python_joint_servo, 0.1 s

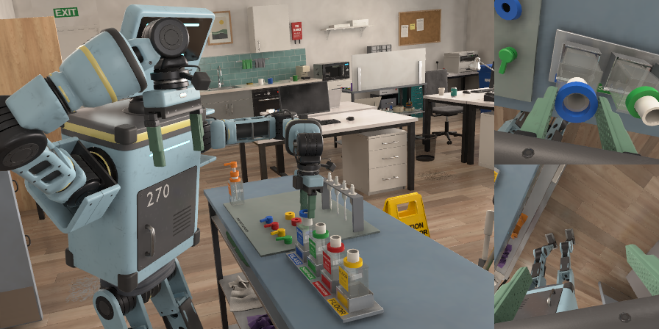R joints 146 50 -96 101 -55 112 -124, 361 -269 1335, 0 0 -100, 0 -100 0, 110. L joints 96 60 -89 117 -88 87 -78, 390 269 1015, -6 -6 -100, 71 -71 0, 45. Torso joints 504. Base. Camera 886 -922 1515, -49 84 -25, 87 48 -9
right.servo_j([2.550, 0.871, -1.679, 1.760, -0.957, 1.948, -2.158])
right.gripper.move(0.110)
left.servo_j([1.681, 1.039, -1.551, 2.035, -1.543, 1.526, -1.362])
left.gripper.move(0.045)
torso.move(0.504)
base.move(0.000, 0.000, 0.000)

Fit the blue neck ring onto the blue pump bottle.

left.servo_j([1.680, 1.035, -1.556, 2.043, -1.562, 1.527, -1.349])
left.gripper.move(0.035)
